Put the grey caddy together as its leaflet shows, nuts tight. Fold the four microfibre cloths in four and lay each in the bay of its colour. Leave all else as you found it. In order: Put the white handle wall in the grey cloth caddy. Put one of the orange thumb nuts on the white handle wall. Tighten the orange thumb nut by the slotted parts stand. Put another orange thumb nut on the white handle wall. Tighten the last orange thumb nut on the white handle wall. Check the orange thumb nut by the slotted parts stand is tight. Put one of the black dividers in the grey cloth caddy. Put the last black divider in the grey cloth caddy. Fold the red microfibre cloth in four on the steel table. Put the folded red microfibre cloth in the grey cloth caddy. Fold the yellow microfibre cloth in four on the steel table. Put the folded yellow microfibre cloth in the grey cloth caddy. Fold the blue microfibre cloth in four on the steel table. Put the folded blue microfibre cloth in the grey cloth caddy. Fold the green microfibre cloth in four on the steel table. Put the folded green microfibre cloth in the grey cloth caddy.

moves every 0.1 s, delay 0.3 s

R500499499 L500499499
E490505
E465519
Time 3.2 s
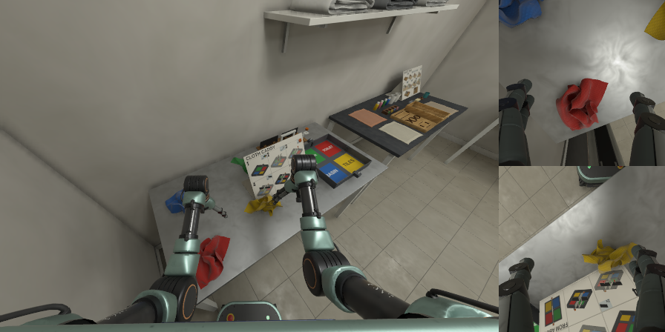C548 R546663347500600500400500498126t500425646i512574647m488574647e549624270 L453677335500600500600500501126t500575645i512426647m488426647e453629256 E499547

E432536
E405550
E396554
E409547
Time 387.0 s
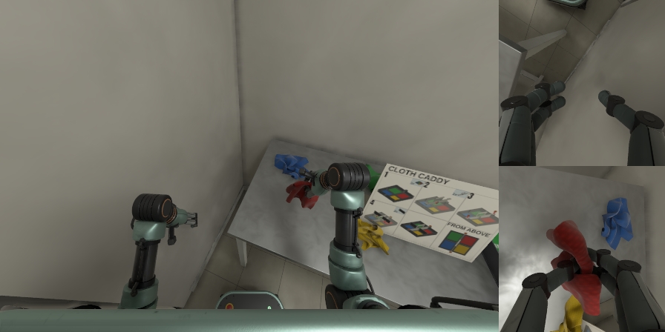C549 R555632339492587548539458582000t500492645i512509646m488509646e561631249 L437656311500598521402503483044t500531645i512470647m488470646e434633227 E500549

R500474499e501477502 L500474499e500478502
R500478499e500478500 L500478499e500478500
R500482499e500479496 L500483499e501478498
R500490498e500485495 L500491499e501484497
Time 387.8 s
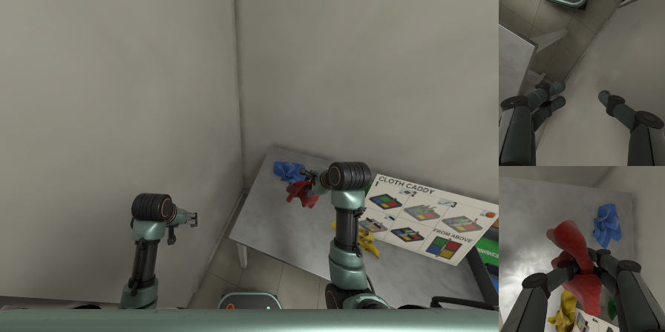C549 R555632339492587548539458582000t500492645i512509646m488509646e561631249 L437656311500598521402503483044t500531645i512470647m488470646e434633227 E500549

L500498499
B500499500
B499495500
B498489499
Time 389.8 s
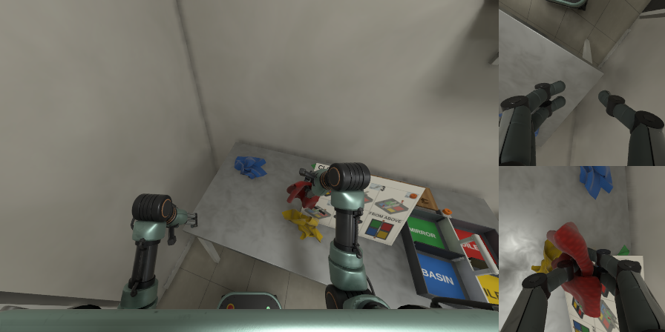C549 R556632339492587548539458582000t500492645i512509646m488509646e561631249 L438656311500598521402504483044t500531645i512470647m488470646e435633227 E500549

B482425491
B482422490
B482422490
B482423490
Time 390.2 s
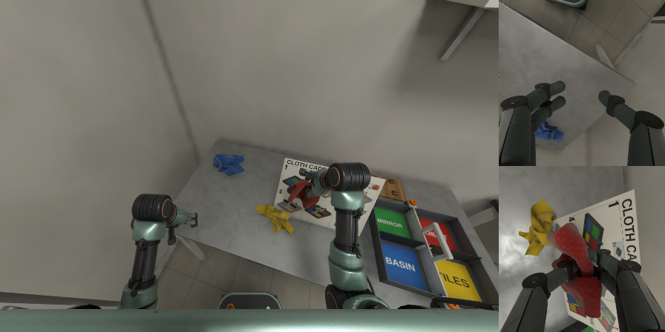C549 R555633339492587548539458582000t500492645i512509646m488509646e565631248 L437656311500598521402503483044t500531645i512470647m488470646e438633226 E500549

B482424491
B482423490
R499499499 B483425490
B484428491
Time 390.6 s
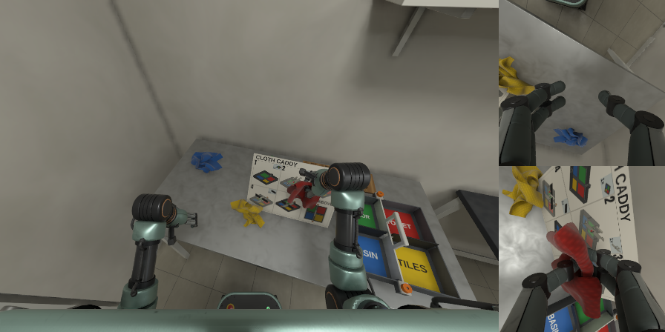C549 R555632339492587548539458582000t500492645i512509646m488509646e564631248 L437656311500598521402503483044t500531645i512470647m488470646e437633226 E500549

B484429491
B484430491
B485434492
B486438492
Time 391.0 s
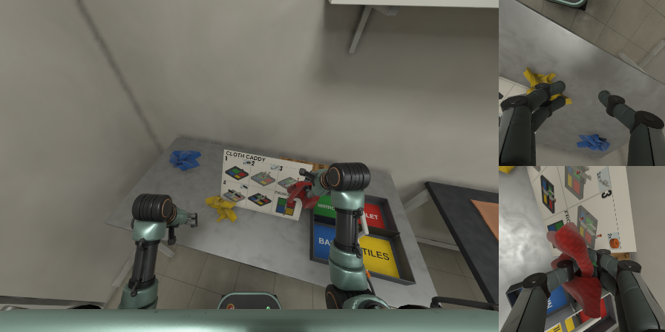C549 R555633339492587548539458582000t500492645i512509646m488509646e565631248 L437656311500598521402503483044t500531645i512470647m488470646e438633226 E500549

B486440492
B487444493
B488447494
B490452494
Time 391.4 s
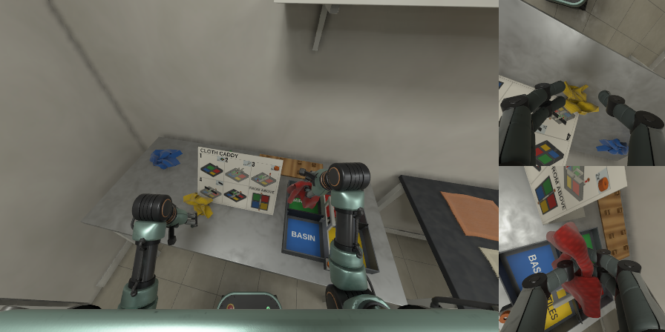C549 R555633339492587548539458582000t500492645i512509646m488509646e563631248 L437656311499598521402503483044t500531645i512470647m488470646e436633227 E500549

B491458494
B491462495
B492467496
B494473497
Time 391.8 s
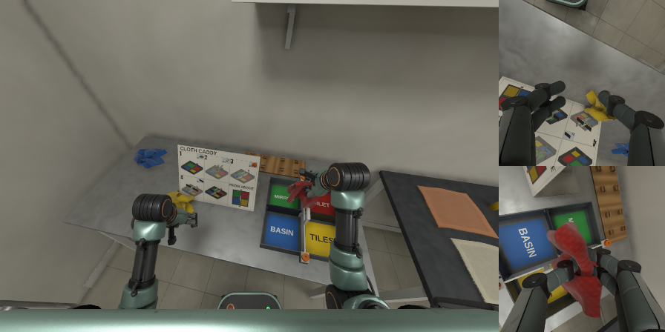C549 R555633339492587548539458582000t500492645i512509646m488509646e562631249 L437656311499598521402503483044t500531645i512470647m488470646e435633227 E500549

B495478497
B496483498
B497488499
B499494499
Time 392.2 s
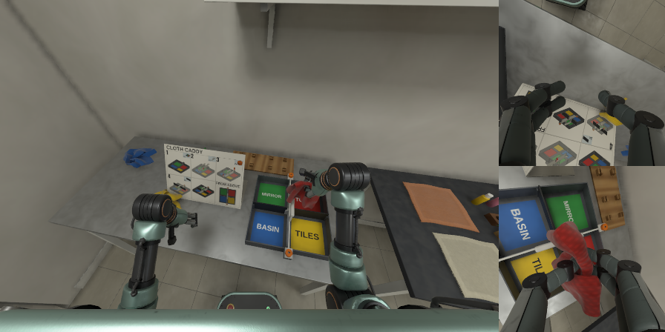C549 R555633339492587548539458582000t500492645i512509646m488509646e560631249 L437656311499598521402503483044t500531645i512470647m488470646e433633227 E500549

hold
hold
hold
hold
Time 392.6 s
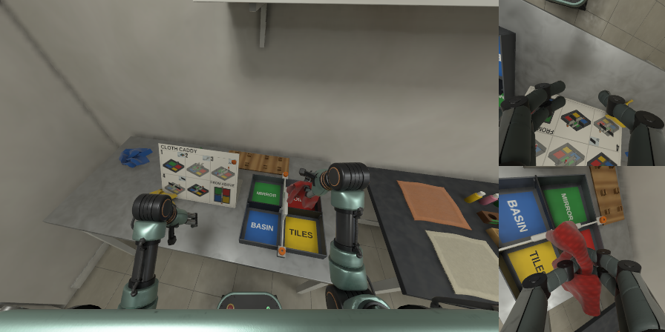C549 R555633339492587548539458582000t500492645i512509646m488509646e560631249 L437656311499598521402503483044t500531645i512470647m488470646e433633227 E500549

hold
hold
hold
hold
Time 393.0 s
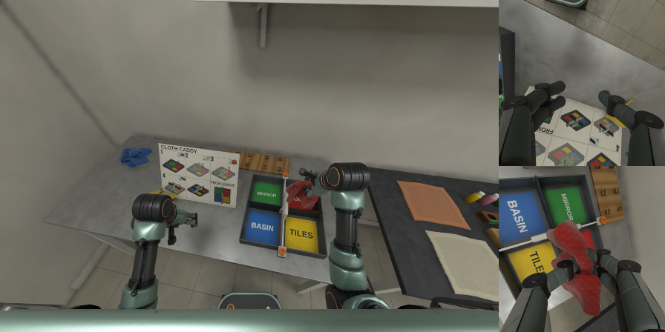C549 R556632339492587548539458582000t500492645i512509646m488509646e561631249 L437656311500598521402504483044t500531645i512470647m488470646e434633227 E500549

hold
hold
hold
R504504497498498499500
